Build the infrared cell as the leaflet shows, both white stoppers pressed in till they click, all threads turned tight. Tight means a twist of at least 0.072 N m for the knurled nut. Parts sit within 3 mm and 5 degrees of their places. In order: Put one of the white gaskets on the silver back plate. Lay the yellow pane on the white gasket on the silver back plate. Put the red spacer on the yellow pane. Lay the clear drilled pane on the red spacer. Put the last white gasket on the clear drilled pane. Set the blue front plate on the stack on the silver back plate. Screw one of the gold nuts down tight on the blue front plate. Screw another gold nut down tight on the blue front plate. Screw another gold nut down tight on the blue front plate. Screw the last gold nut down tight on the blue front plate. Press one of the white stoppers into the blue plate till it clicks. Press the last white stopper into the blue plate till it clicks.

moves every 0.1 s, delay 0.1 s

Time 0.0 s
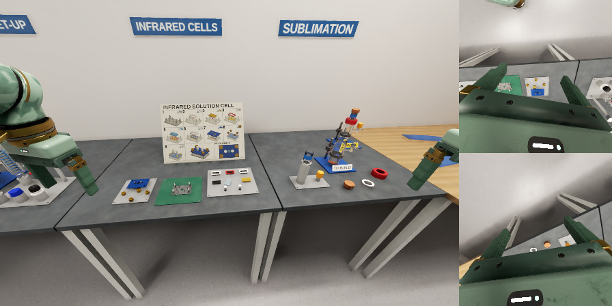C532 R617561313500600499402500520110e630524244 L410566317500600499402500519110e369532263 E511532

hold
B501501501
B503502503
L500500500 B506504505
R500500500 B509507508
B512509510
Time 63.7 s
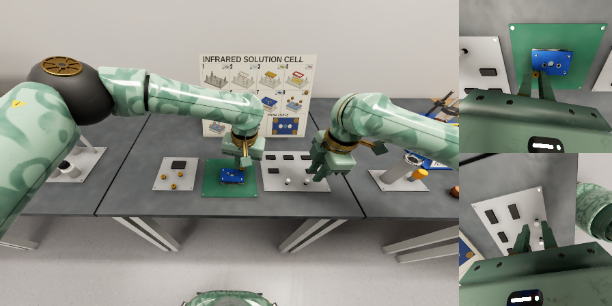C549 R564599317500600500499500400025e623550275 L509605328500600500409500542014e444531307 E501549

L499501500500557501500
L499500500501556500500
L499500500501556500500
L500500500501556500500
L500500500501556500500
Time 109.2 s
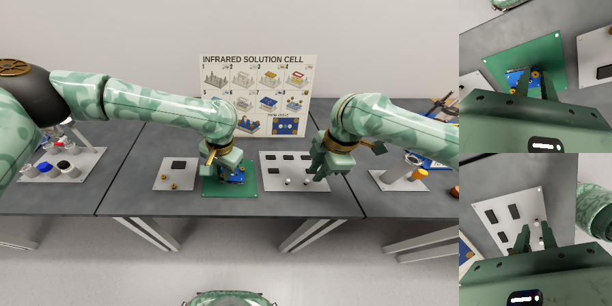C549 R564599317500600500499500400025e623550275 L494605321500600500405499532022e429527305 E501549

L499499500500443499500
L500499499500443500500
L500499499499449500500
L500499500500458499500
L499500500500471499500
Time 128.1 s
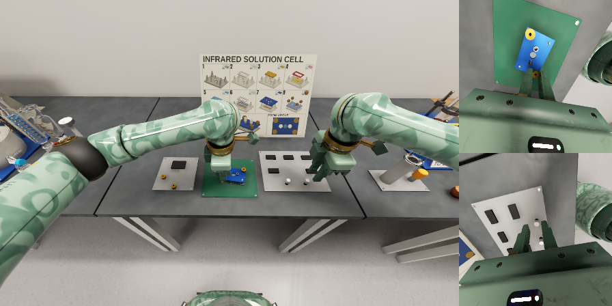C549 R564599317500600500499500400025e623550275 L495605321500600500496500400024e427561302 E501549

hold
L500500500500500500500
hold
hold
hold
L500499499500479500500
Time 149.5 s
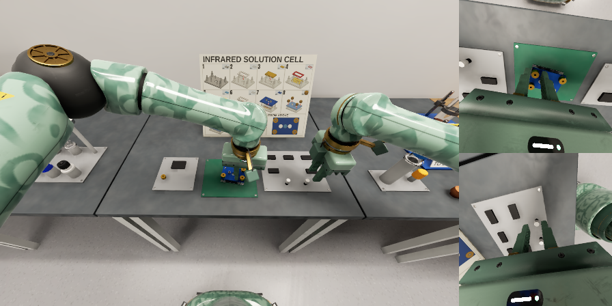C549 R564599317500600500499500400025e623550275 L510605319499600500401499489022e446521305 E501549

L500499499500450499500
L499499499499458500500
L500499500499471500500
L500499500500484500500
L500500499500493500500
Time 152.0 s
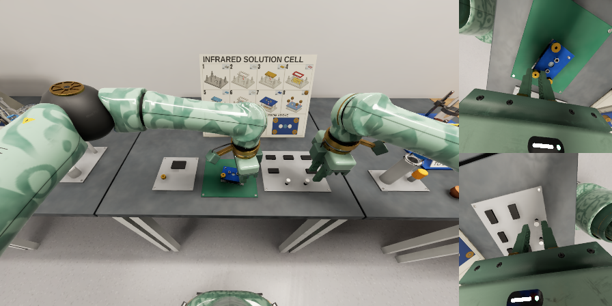C549 R564599317500600500499500400025e623550275 L509605319500600500504500600014e440539307 E501549

L500501500501559500500
L500501500501559500500
L500501499500559500500
L500501500500558499500
L500501500500558499500
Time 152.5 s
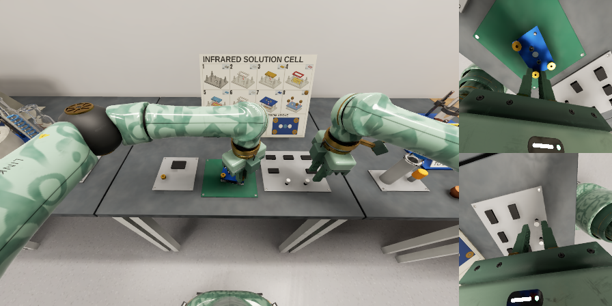C549 R564599317500600500499500400025e623550275 L509605319499600500592501540014e440548306 E501549

L500501500501559499500
L500501500501559500500
L500501499501558500500e502520496
L500501499500558499500
L500501499500558499500
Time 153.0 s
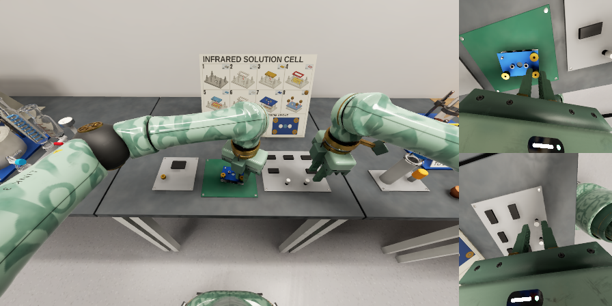C549 R564599317500600500499500400025e623550275 L509605319499600500576501435014e440557304 E501549

L501501499500557499500
L501501499500551500500
L501501499500543500500
L501499499500530499500
L501498499500516499510e501508497
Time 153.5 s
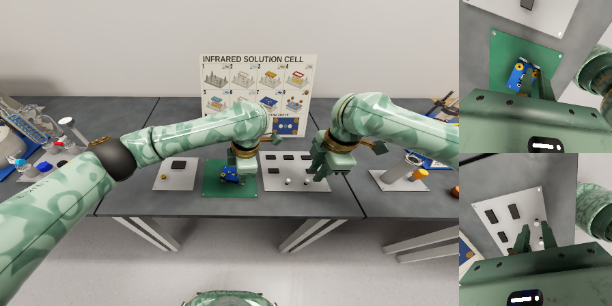C549 R564599317500600500499500400025e623550275 L509605319499600500500500400014e442563302 E501549

L500498499500507500508
hold
hold
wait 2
L500500500500479500500
L500500500500457500500
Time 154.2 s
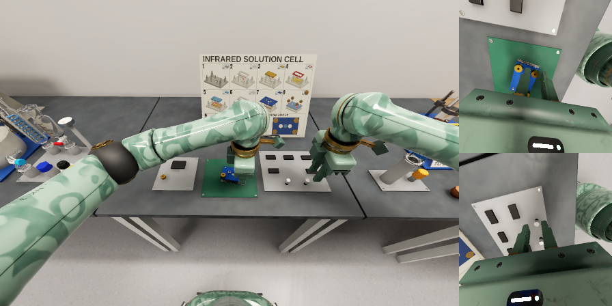C549 R564599317500600500499500400025e623550275 L510605319499600500498500400022e442563302 E501549

L499499500500447500500
L500499499500444500500
L500499499500442500500
L500499500499442500500
L499499500499442500500
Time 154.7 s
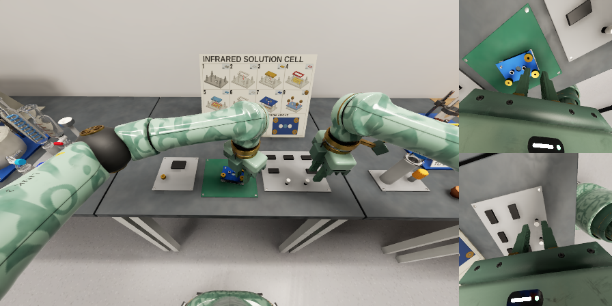C549 R564599317500600500499500400025e623550275 L509605319500600500585501448022e440554305 E501549

L499499499500442500500e499487503
L500499499500441500500
L501500499499442500500
L500500500499442500500
L500499500500442500500
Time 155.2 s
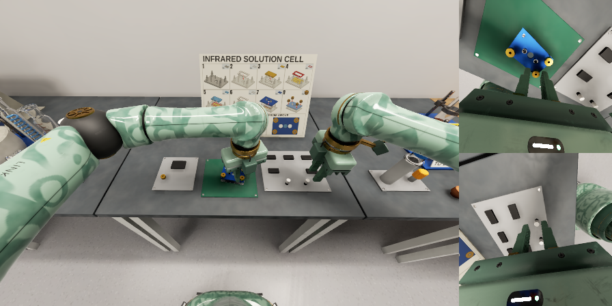C549 R564599317500600500499500400025e623550275 L509605319500600500585500553022e440545306 E501549

L500499499500441500500
L500499499499442500500
L499500499499442500500
L499500500499442500500
L500499500499441500500
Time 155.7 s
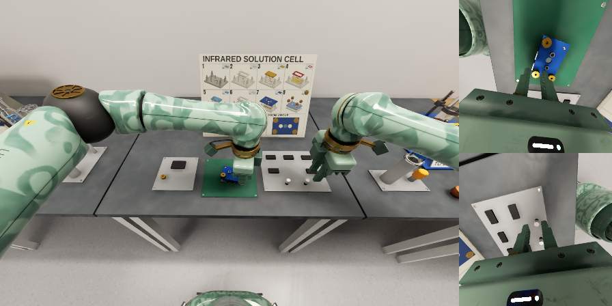C549 R564599317500600500499500400025e623550275 L509605319500600500489500599022e441535307 E501549

L500499499500442500500
L500499499500442500500
L500499500499442500500
L500500500499442500500
L500500499500441500500
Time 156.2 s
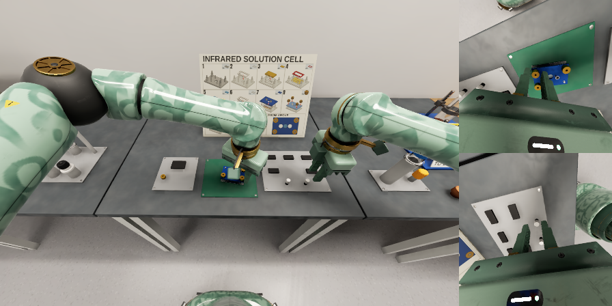C549 R564599317500600500499500400025e623550275 L509605319499600500406500534022e444525306 E501549

L500499499500442500500
L500499500500443500500
L500499500500450500500
L499499499500458499500
L499500499500471499500
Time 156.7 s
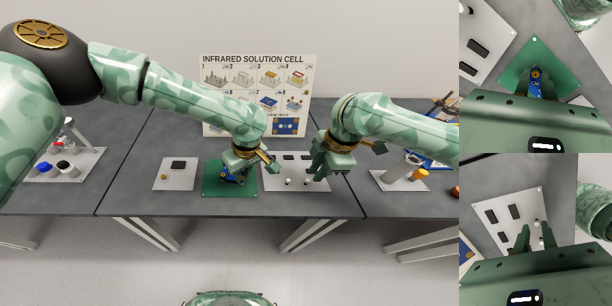C549 R564599317500600500499500400025e623550275 L509605319499600500423499436022e448516304 E501549

L500500500500484500500
L500499500500493500500
hold
hold
hold
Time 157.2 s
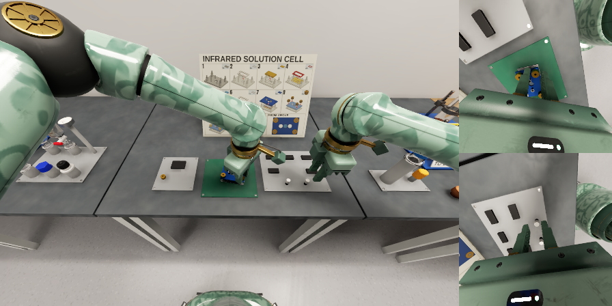C549 R564599317500600500499500400025e623550275 L509604319500600500440500420022e449514303 E501549

L500500500
L500500500500500500487
hold
hold
hold
L500500500500504500500
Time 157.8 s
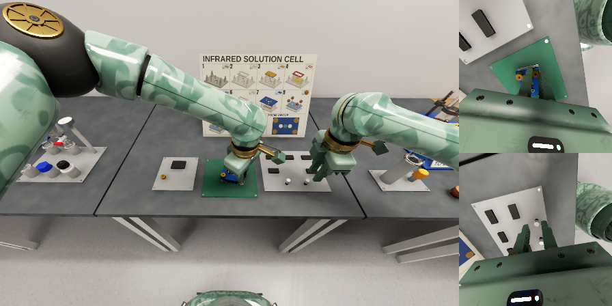C549 R564599317500600500499500400025e623550275 L509605319500600500440500420014e449515304 E501549

L500501500500521500500
L500502500500540500500
L500502499500552500500
L500502499501557500500
L500502499500558500500
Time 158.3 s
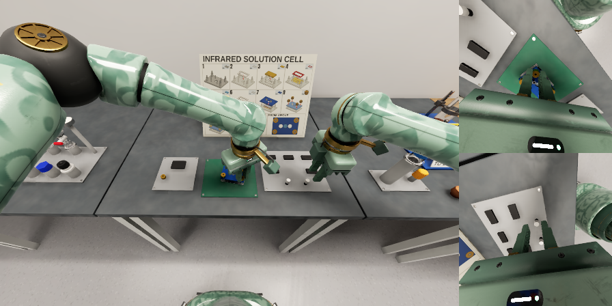C549 R564599317500600500499500400025e623550275 L509605319500600500404500472014e445522306 E501549

L500502499500559500500
L500502499500559500500
L500501499500559500500
L500501499500559500500
L500501499501559500500
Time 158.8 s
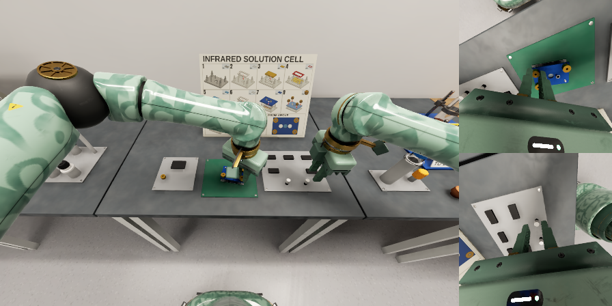C549 R564599317500600500499500400025e623550275 L509605319500600500433500574014e442533307 E501549

L499501499501559500500
L499501499500558500500
L499501500500558500500
L500501500501559500500
L500501500501559500500
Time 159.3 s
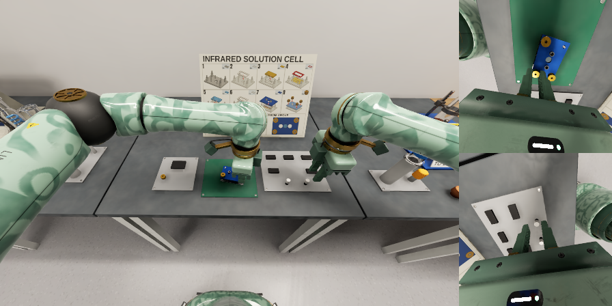C549 R564599317500600500499500400025e623550275 L509605319500600499537501593014e440542307 E501549

L500501500501558500500
L500501500501558500500
L500501500500558500500
L500501500500558499500
L500501500501559499500
